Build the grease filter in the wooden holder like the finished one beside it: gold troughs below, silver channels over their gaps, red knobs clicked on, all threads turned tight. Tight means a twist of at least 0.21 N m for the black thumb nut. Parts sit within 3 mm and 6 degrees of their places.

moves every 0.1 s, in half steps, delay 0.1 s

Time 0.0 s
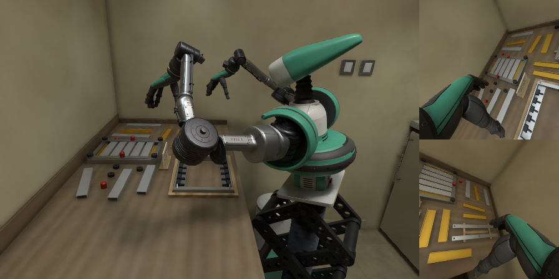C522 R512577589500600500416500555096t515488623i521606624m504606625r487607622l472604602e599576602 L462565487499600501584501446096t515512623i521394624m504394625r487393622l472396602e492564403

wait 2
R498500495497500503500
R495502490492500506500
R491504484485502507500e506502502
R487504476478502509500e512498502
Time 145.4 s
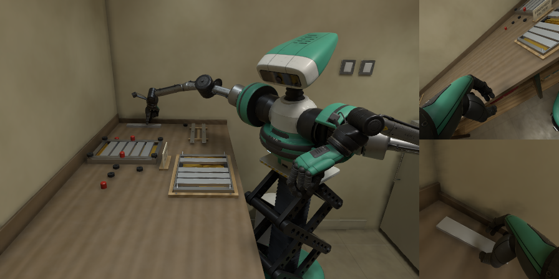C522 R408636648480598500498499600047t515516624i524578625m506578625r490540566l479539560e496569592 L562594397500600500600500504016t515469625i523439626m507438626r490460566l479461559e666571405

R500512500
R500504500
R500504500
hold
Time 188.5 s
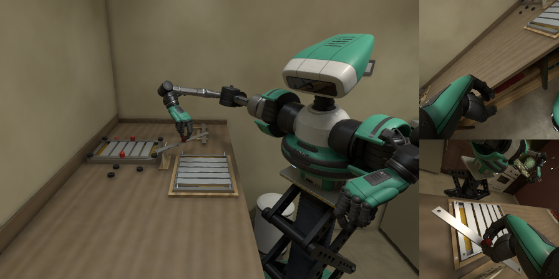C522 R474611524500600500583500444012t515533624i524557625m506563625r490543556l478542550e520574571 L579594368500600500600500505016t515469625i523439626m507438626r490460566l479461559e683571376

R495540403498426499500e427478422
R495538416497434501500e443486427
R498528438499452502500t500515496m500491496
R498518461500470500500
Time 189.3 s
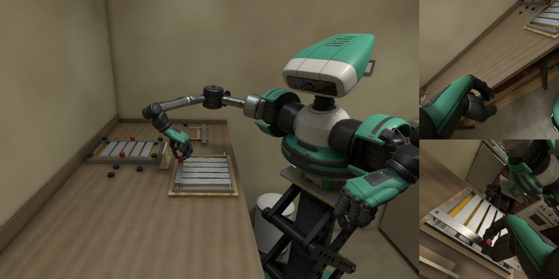C522 R472621501500600500600500502012t515533624i524557625m506563625r490543556l478542550e505571554 L579594368500600500600500505016t515469625i523438626m507438626r490460566l479461559e683571376

hold
hold
R497500501499500497500
R497504501498500495500
R495510502496500492500
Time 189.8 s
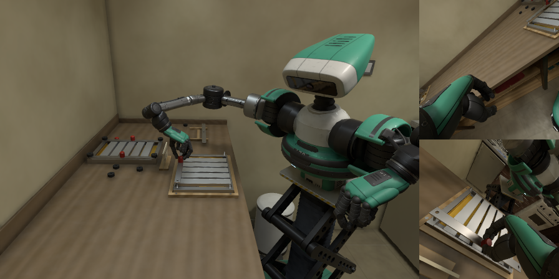C522 R472622501502600499600498502012t515533624i524557625m506563625r490543556l478542550e505572553 L579594368500600500600500505016t515469625i523439626m507438626r490460566l479461559e683571376

R495514502496500492500
R497514503498500495500
R499512502499500497500
R500512500t502515495i499494498
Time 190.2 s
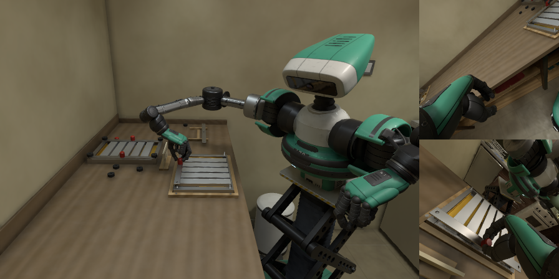C522 R471624501506600498600494502012t515533624i524557625m506563625r490543556l478542550e505573552 L579594368500600500600500505016t515469625i523439626m507438626r490460566l479461559e683571376

R500514500
R500514500
R500514500
R500510500
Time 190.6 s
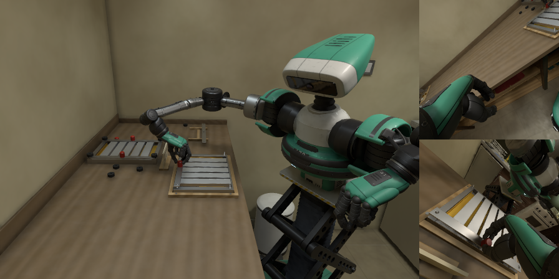C522 R471628501506600498600494502012t515533624i524557625m506563625r490543556l478542550e504574552 L579594368500600500600500505016t515469625i523439626m507438626r490460566l479461559e683571376

hold
R502502501
hold
hold
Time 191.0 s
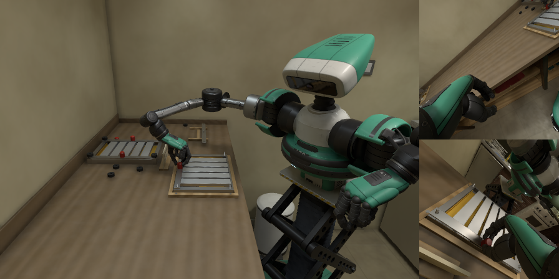C522 R471629501506600497600494502012t515533624i524557625m506563625r490543556l478542550e504574552 L579594368500600500600500505016t515469625i523439626m507438626r490460566l479461559e683571376

R500498500
hold
hold
R500500500t501508498i499497499m500495498
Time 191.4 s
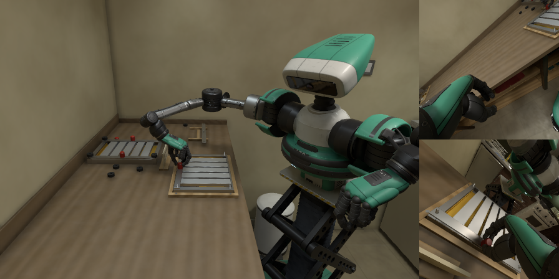C522 R471629501506600497600494502012t515533624i524557625m506563625r490543556l478542550e504574552 L579594368500600500600500505016t515469625i523439626m507438626r490460566l479461559e683571376

Rt499500500i500499500m500499500
Rt500499500i500501500m500501500
Rt500498500i500502500m500501500
Rt500498500i500502500m500502500
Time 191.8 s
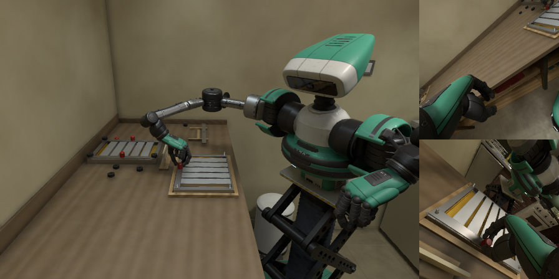C522 R471629501506600497600494502017t515530624i524559626m506566626r490543556l478542550e504574552 L579594368500600500600500505016t515469625i523439626m507438626r490460566l479461559e683571376

Rt500497500i500503500m500503500
Rt500493500i500512500m500509500r500499504l500498503
Rm500507500l500499503
Ri499508500m500503500r500498507l501498506
Rm500498500l501499503
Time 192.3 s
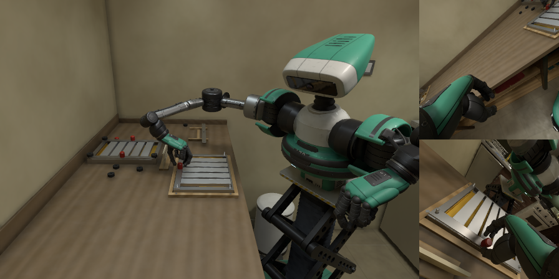C522 R471629501506600497600494502032t515524624i524569626m506573626r490542559l478541553e504574552 L579594368500600500600500505016t515469625i523439626m507438626r490460566l479461559e683571376

Rr500500503l501498503
Rr500500502l501499503
Rr500500502l500500503
Rl500500502
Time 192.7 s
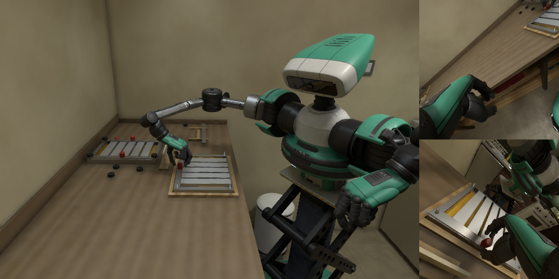C522 R471629501506600497600494502032t515523624i524570626m506570626r490541564l479539558e504574552 L579594368500600500600500505016t515469625i523439626m507438626r490460566l479461559e683571376

Rr500500502l500500501
Rr500499501l500500501
R500496500
R500490500
R497480503500504500500
R489466509500516500500
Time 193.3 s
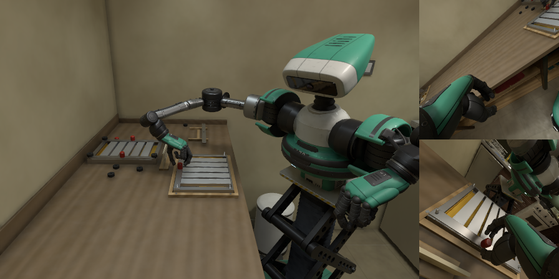C522 R471628501506600497600494502032t515523624i524570626m506570626r490540566l478539560e504574552 L579594368500600500600500505016t515469625i523439626m507438626r490460566l479461559e683571376

R472454520500536500500
R455446533500560500500
R438442544500580500500e517484525
R427442551501596503500
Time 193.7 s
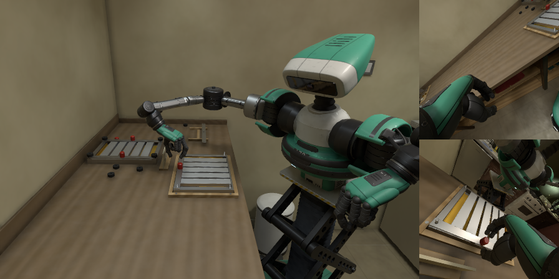C522 R464618506505600496595494470032t515523624i524570626m506570626r490540566l478539560e507572556 L579594367500600500600500505016t515469625i523439626m507438626r490460566l479461559e683571376

R422448555501604503500
R421456557502606501500
R419468557502606501500
R418482554502606501500
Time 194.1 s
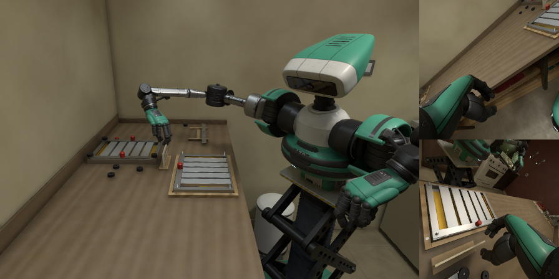C522 R448608518501600495551495414032t515523624i524570626m506570626r490540566l478539560e511571561 L579594368500600500600500505016t515469625i523439626m507438626r490460566l479461559e683571376

R418492554502608501500
R417496556502608501500
R419498557502606501500
R418500554503606499500e518500521
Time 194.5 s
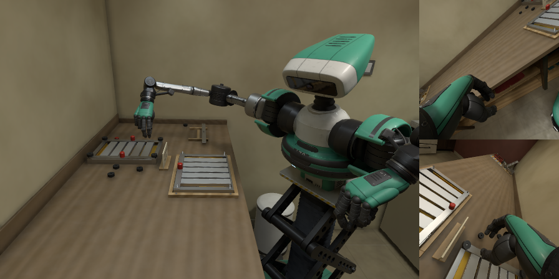C522 R431607529499600497477497403032t515523624i524570626m506570626r490540566l478539560e515572567 L579594368500600500600500505016t515469625i523438626m507438626r490460566l479461559e683571376

R418504554503606499500e511496512
R416506554503606499500e502494501
R416512554502608501500e489494490
R417516552503608499500e476490473
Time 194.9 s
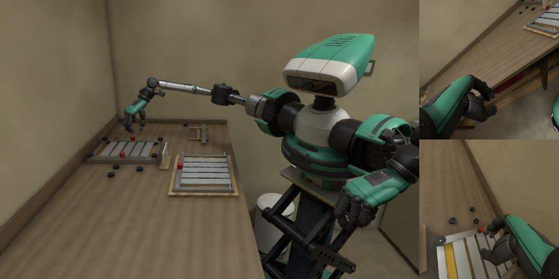C522 R415608541500600498416499445032t515523624i524570626m506570626r490540566l478539560e515571566 L579594368500600500600500505016t515469625i523439626m507438626r490460566l479461559e683571376

R419518550503602499500e463484453
R425516546503594499500
R438512538504578501500
R457512527504556501500
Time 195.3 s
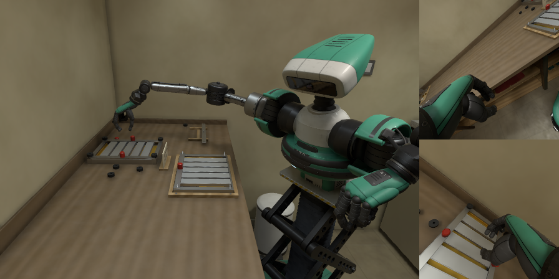C522 R398611553500600498402501518032t515523624i524570626m506570626r490540566l478539560e506568554 L579594368500600500600500505016t515469625i523439626m507438626r490460566l479461559e683571376

R474508514504532501500
R488504504502514501500
hold
hold
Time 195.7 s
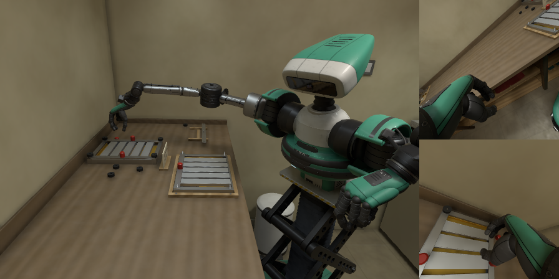C522 R394612555500600499406500533032t515523624i524570626m506570626r490540566l478539560e503568548 L579594368500600500600500505016t515469625i523439626m507438626r490460566l479461559e683571376

hold
B500497500
B499488500
B498475500
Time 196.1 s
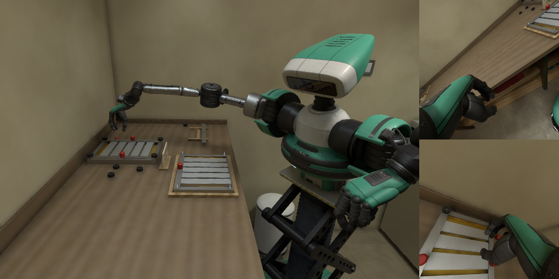C522 R393611556499600500405499533032t515523624i524570626m506570626r490540566l478539560e502568549 L578594369500600501600500505016t515469625i523439626m507438626r490460566l479461559e682571377

R497504508 B497463499
B496455499
B496451499
B496452499
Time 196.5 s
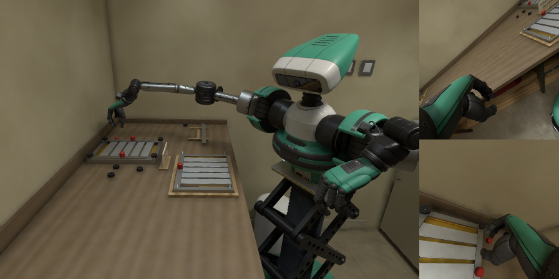C522 R386612573500600500406500533032t515523624i524570626m506570626r490540566l478539560e494568565 L570594385500600500600500504016t515469625i523439626m507438626r490460566l479461559e674571393

B497458499
B498467499
B499478500
hold
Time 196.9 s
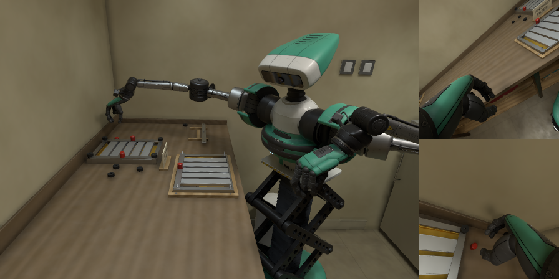C522 R379613587500600499406500533032t515523624i524570626m506570626r490540566l478539560e488568578 L563593399500600500600500504016t515469625i523438626m507438626r490460566l479461559e667571405

hold
hold
hold
hold
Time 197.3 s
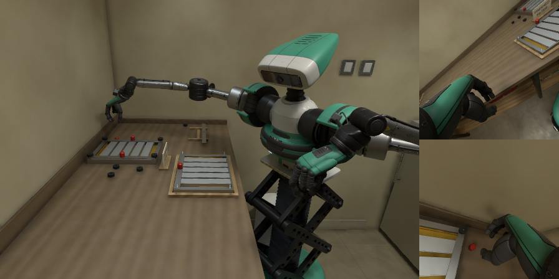C522 R380611585500600500406500533032t515523624i524570626m506570626r490540566l478539560e488568578 L564594397500600500600500504016t515469625i523439626m507438626r490460566l479461559e667571406

hold
hold
hold
R503500499
